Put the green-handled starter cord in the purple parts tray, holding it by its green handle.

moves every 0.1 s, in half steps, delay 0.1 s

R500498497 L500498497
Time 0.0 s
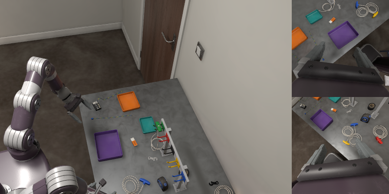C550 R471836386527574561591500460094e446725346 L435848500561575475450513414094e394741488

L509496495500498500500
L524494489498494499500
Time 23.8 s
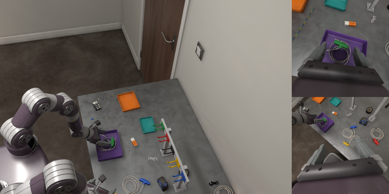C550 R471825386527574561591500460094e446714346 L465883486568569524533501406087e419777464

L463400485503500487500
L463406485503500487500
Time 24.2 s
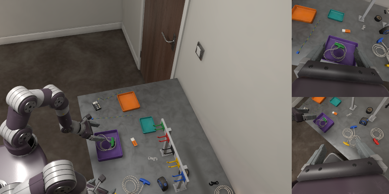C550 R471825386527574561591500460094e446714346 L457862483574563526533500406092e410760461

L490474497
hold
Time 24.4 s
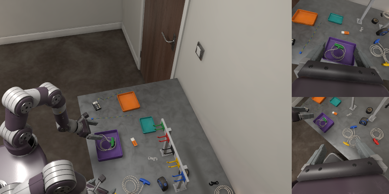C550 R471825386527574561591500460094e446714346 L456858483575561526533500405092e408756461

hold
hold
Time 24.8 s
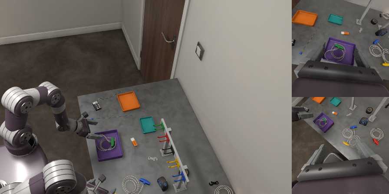C550 R471825386527574561591500460094e446714346 L456858483575560526533500405092e407755461

hold
hold
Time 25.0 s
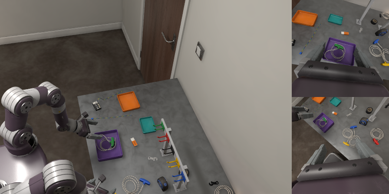C550 R471825386527574561591500460094e446714346 L456858483575560526533500405092e407755461

hold
hold
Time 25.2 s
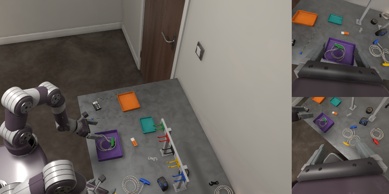C550 R471825386527574561591500460094e446714346 L456858483575560526533500405092e407755461

hold
hold
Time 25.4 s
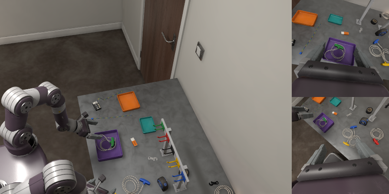C550 R471825386527574561591500460094e446714346 L456858483575560526533500405092e407755461

done
